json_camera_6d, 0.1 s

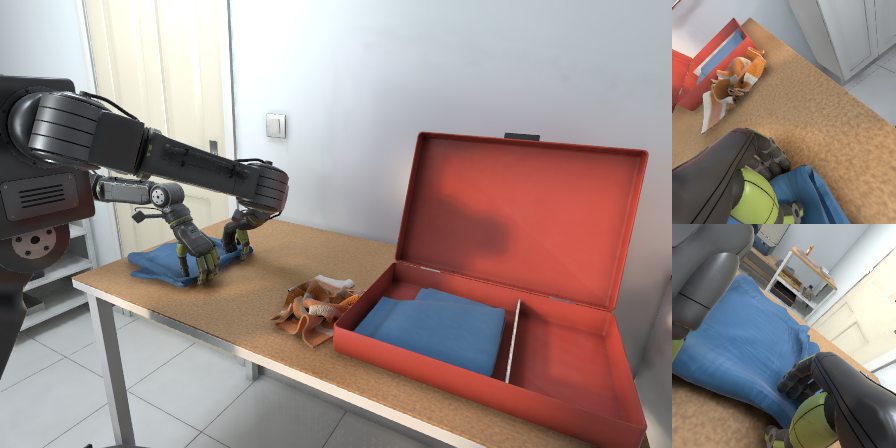R -301 89 1176, -12 92 36, -84 -29 46, 40, tips 15 19 124, 21 74 125, 4 75 125, -12 75 121, -27 77 110. L -374 138 1032, -11 93 36, -88 -26 40, 39, tips 15 -20 124, 21 -74 125, 4 -75 125, -13 -75 122, -27 -77 109. Base. Camera 501, 4 -94 -33
{"right": {"position": [-0.301, 0.089, 1.176], "rotation": [-0.529, 0.250, -0.811, -0.840, -0.290, 0.458], "gripper": 0.040, "thumb": [0.015, 0.019, 0.124], "index": [0.021, 0.074, 0.125], "middle": [0.004, 0.075, 0.125], "ring": [-0.012, 0.075, 0.121], "little": [-0.027, 0.077, 0.110]}, "left": {"position": [-0.374, 0.138, 1.032], "rotation": [-0.467, 0.272, -0.841, -0.877, -0.261, 0.403], "gripper": 0.039, "thumb": [0.015, -0.020, 0.124], "index": [0.021, -0.074, 0.125], "middle": [0.004, -0.075, 0.125], "ring": [-0.013, -0.075, 0.122], "little": [-0.027, -0.077, 0.109]}, "base": [0.000, 0.000, 0.000]}

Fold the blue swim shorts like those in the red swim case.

{"right": {"position": [-0.300, 0.083, 1.174], "rotation": [-0.529, 0.250, -0.811, -0.840, -0.289, 0.459], "gripper": 0.042, "thumb": [0.015, 0.018, 0.124], "index": [0.021, 0.075, 0.125], "middle": [0.004, 0.075, 0.125], "ring": [-0.012, 0.075, 0.121], "little": [-0.027, 0.077, 0.110]}, "left": {"position": [-0.374, 0.133, 1.029], "rotation": [-0.467, 0.272, -0.841, -0.877, -0.259, 0.404], "gripper": 0.041, "thumb": [0.015, -0.019, 0.124], "index": [0.021, -0.075, 0.125], "middle": [0.004, -0.075, 0.125], "ring": [-0.013, -0.076, 0.122], "little": [-0.027, -0.078, 0.109]}, "base": [0.000, 0.000, 0.000]}
